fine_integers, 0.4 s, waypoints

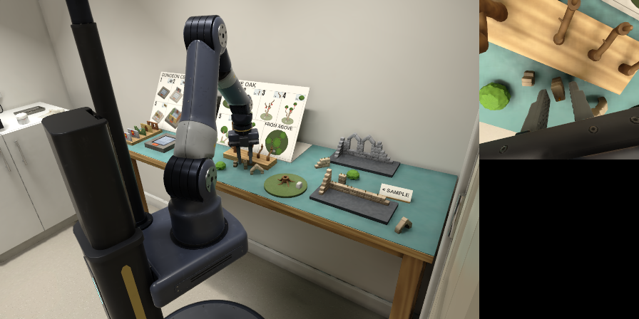R 404 215 36, 0 0 -100, 81 -58 0, 30. Base. Camera -256 -647 598, 53 72 -46, 78 -62 -7
40372,21550,3593,27920,14342,28,3031,0,0,0

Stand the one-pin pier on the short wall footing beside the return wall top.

40248,21393,2993,27878,14427,61,3031,15,-17,10
